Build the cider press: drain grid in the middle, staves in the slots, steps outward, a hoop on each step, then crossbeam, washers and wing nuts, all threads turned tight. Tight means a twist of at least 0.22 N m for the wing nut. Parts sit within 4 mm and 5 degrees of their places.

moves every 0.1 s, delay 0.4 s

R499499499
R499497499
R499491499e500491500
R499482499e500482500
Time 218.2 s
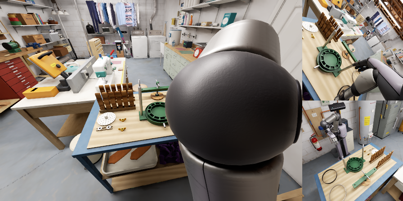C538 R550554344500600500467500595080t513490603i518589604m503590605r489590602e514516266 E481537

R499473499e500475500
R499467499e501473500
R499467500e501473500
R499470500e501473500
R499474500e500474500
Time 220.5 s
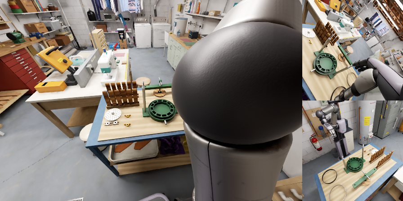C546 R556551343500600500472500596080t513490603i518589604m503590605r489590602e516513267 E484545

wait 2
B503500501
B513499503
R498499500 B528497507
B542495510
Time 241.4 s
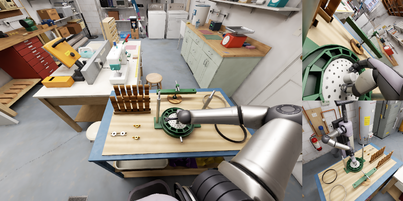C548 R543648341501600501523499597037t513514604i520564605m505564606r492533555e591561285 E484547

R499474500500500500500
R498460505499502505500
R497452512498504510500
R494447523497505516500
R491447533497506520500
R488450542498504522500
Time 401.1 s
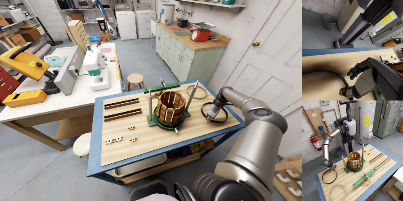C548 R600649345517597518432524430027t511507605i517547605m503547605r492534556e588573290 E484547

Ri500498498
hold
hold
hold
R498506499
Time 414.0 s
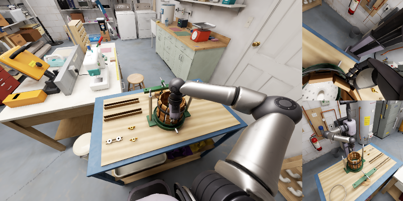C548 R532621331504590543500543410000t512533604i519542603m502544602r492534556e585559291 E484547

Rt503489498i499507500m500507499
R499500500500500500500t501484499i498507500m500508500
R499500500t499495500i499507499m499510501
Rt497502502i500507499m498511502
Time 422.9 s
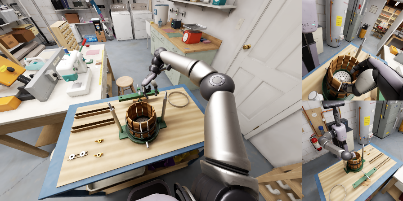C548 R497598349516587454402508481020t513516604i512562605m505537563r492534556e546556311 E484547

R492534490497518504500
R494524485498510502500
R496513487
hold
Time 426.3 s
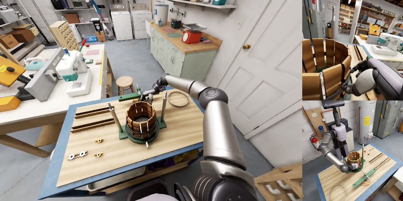C548 R491626353485582444403500525020t513517605i512564606m505537563r492534556e554570311 E484547

hold
Rt499499500
hold
R499506497
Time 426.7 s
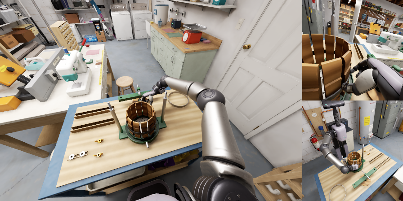C548 R491629353486582444403500525021t513516605i512562605m505537563r492534556e554571312 E484547

R499510497i500500501
R499513497
R499514497
R499512497t499500499
hold
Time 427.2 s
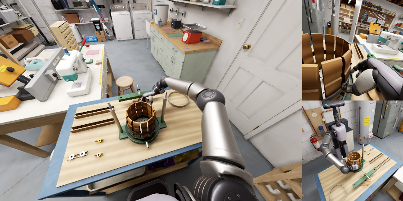C548 R491629353486582444403500525021t513516605i512562605m505537563r492534556e553571312 E484547

hold
R499504496t500499500i501499500
hold
hold
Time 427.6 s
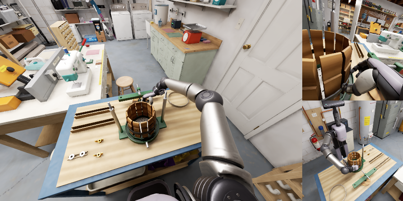C548 R491632353486582444403500525021t512516604i512563606m505537563r492534556e553573312 E484547

R499505496t499500501
R499508496t499500501
hold
hold
Ri500500499
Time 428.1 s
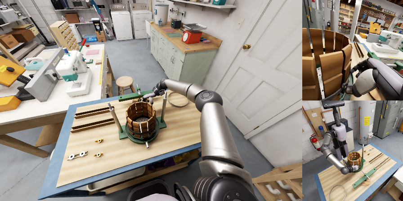C548 R491632353485582445403500525021t513516604i513562606m505537563r492534556e553573312 E484547

hold
R499504496
hold
hold
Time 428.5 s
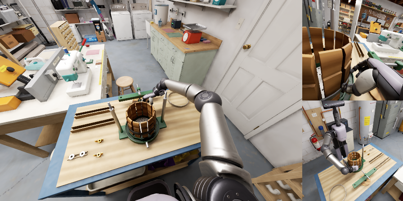C548 R491633353486582444403500525021t512516605i513562605m505537563r492534556e552574312 E484547

hold
Rt501500500
hold
Rt501499500
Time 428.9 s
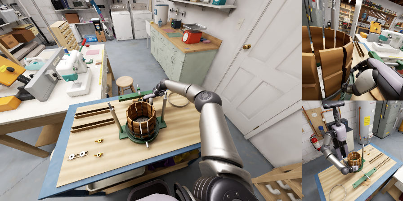C548 R491634353486582444403500525021t512516605i513562605m505537563r492534556e552574312 E484547

Ri499500501
R499502498
R501497504
R502492510
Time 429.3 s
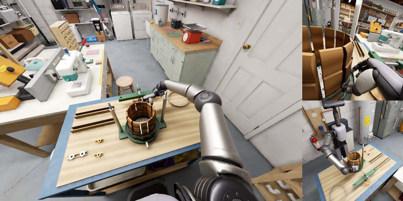C548 R491634353486582444403500525021t512516604i513562605m505537563r492534556e552574312 E484547

R502490511
hold
hold
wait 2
R504488501501501500500
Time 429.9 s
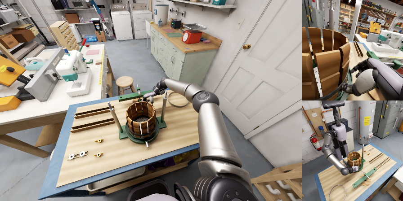C548 R492631356486582444403500525021t513516604i512563606m505537563r492534556e550574313 E484547

R510475503501502500500
R517458505503504499500
R521448505504505498500
R521441504506505497500
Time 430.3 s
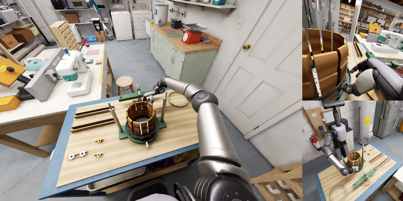C548 R492631356486582444403500525021t513516604i512563606m505537563r492534556e550574313 E484547

R520439501508505497500
R514437495513504496500
R508438488518503494500e532462474
R497442478523500493500
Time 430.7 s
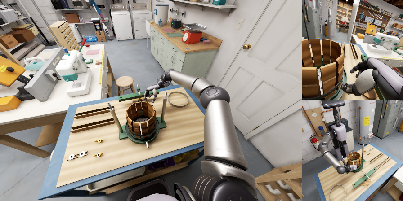C548 R499615359484584449405501530021t513516604i512563606m505537563r492534556e557564310 E484547

R486451470527498493500
R475462462529495493500
R468473458530493494500
R463483455530493494500
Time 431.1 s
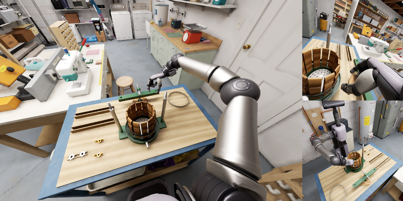C548 R502592355489595470406500533021t513516604i512563606m505537563r492534556e567551302 E484547

R460491453530493495500
R457499451530495495500
R457505451530496495500e474451467
R461511455527499495500e461448465
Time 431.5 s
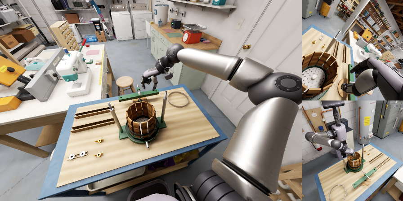C548 R493584345497600501404497527021t513516604i512563606m505537563r492534556e573540292 E484547

R467516461523502496500e453453466
R472521466519505496500e453468479
R474526469517507495500e457486502
R474531471517511495500e452501524
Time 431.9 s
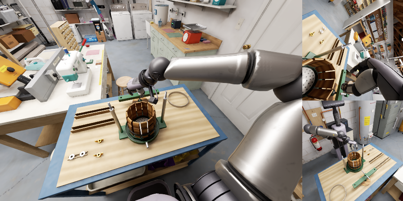C548 R479584330503593537402495521021t513516604i512563606m505537563r492534556e566524281 E484547

R474537473518515494500e433505527
R476545476517520494500e410508519
R480552478515524492500
R487557484512526492500
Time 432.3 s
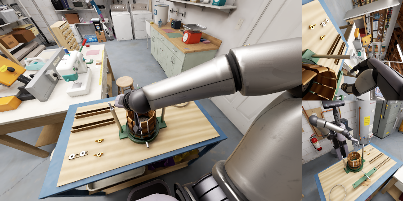C547 R471593319513582556404496528021t513516604i512563606m505537563r492534556e550516279 E484547

R494560490508526492500e411541508
R503558500505522494500e441550522
R510552507502517496500e469552533
R514540512500510498500e490540529
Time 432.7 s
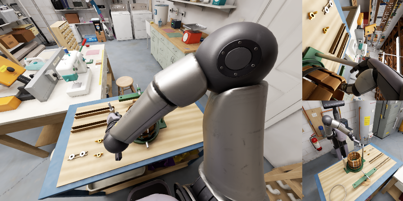C548 R465609312536569563414497551021t513516604i512563606m505537563r492534556e517521283 E484547

R514528512
R510515508
hold
hold
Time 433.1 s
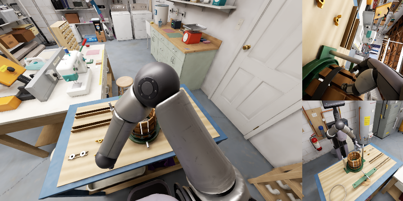C548 R468629313554564555428500570021t513516604i512563606m505537563r492534556e502537291 E484547

hold
hold
hold
hold
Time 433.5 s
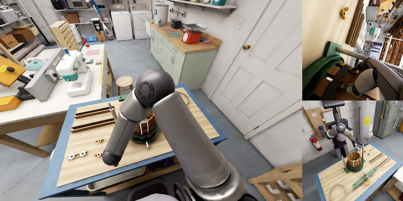C548 R470632315554564555428500570021t513516604i512563606m505537563r492534556e502540294 E484547

R500500500t499500500
hold
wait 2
R500503499
R500506499
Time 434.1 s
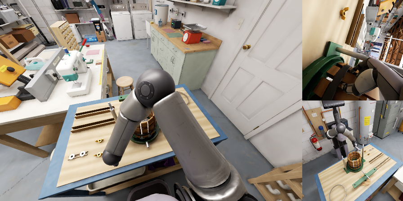C548 R470632315554564555428500570021t513516604i512563606m505537563r492534556e502540294 E484547

R499508500e498509505
R499508501e500511508
R499506501
hold
Rt501500500
